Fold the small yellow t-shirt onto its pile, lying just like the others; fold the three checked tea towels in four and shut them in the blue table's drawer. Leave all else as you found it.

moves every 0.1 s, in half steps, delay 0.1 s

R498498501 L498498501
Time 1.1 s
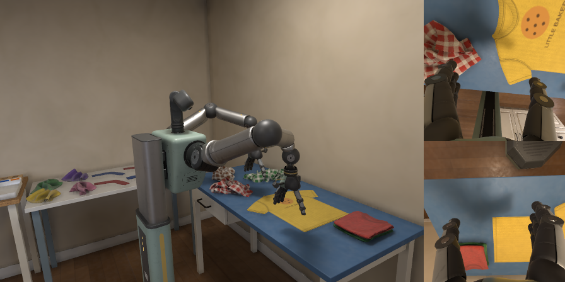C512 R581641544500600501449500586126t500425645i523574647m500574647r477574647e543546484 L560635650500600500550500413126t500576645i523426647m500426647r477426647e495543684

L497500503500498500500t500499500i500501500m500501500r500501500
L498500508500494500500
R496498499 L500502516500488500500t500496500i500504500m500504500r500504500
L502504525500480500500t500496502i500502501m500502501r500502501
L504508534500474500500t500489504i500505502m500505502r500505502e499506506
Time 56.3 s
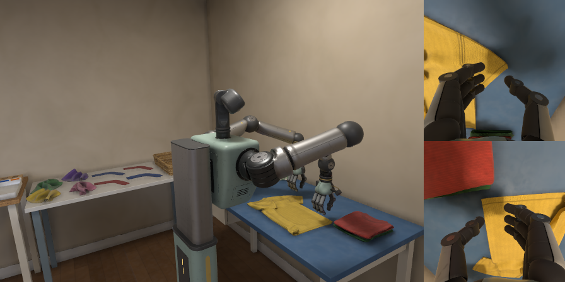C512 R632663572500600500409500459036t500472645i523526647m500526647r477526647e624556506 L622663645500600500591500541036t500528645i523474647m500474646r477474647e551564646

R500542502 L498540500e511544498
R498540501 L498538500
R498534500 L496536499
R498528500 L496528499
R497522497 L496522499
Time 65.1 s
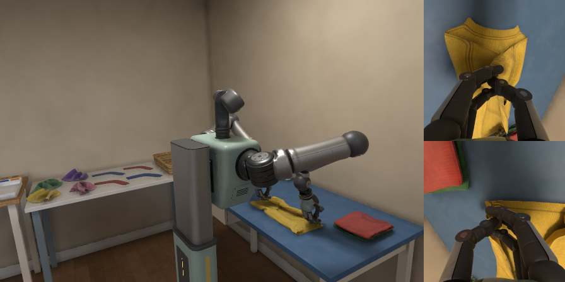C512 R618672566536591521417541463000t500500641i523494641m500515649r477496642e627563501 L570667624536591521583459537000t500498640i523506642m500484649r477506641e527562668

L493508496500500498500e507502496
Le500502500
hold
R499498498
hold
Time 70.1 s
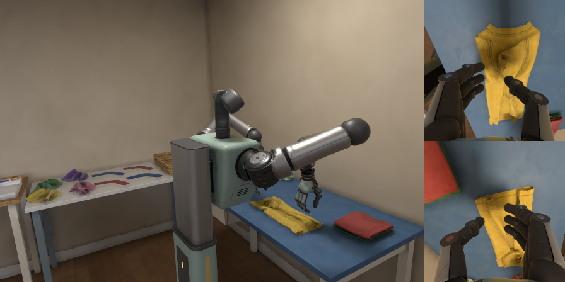C512 R610651560508600505404509473036t500472645i523526647m500526646r477526647e623549492 L563651620509599505596490527036t500528645i523474647m500474647r477474647e516549670

R500492498500500502500 L498496500500502502500
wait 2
R498500500
L498498500
hold
R499500498
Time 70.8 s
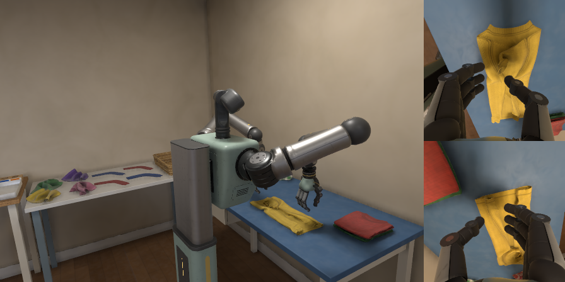C512 R610650560507600505404508473036t500472645i523526647m500526646r477526647e623549492 L563650620508600505596491526036t500528645i523474647m500474647r477474647e515549670

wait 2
R498500500
B497495500
B490483500
B483468501
B478458501
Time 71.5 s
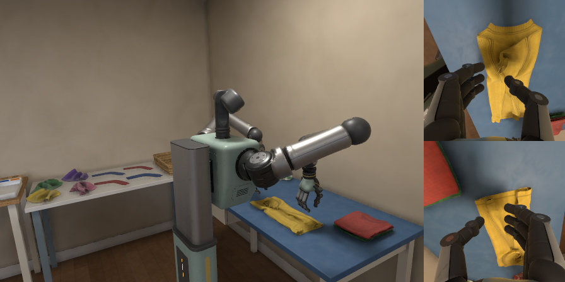C512 R610650557507600504404508473036t500472645i523526647m500526646r477526647e623549484 L563651617508600504596491527036t500528645i523474647m500474647r477474647e515549662

B476455501
B478460501
B484471501
B492486500
hold
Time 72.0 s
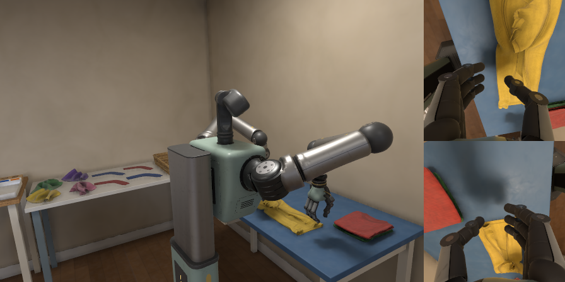C512 R611650531507600506404509473036t500472645i523526647m500526646r477526647e624549465 L564650591508600505596491526036t500528645i523474647m500474647r477474647e516549642

hold
R498498501
hold
hold
hold
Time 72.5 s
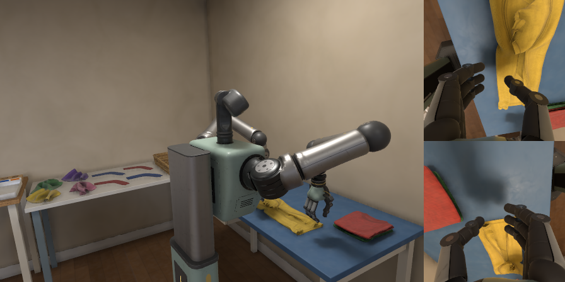C512 R611650534507600505404508473036t500472645i523526647m500526646r477526647e624549465 L564650593508600504596491527036t500528645i523474647m500474647r477474647e516549642

hold
hold
hold
R496498501500504500500 L504498499500504500500
R492498500500508500500t500499500i500501500m500501500r500501500 L513498499500508500500t500501500i500499500m500499500r500499500
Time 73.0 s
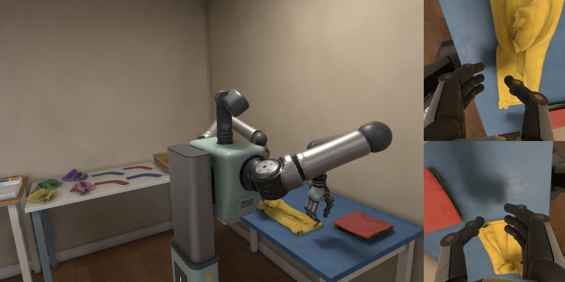C512 R611650533507600505404508473036t500472645i523526647m500526646r477526647e624549465 L564650593508600505596491526036t500528645i523474647m500474647r477474647e516549642

R485500503500514502500 L529498501501516502500
R480500508501522504500 L543500502501522504500t500502500
R477500511501530504500t500499500i500501500m500501500r500501500 L553500500501528504500t500501500i500499500m500499500r500499500
R474502512501532504500t500498500i500502500m500502500r500502500 L558500497499532504500t500502500i500498500m500498500r500499500
R473502512501534506500 L559500495499534504500
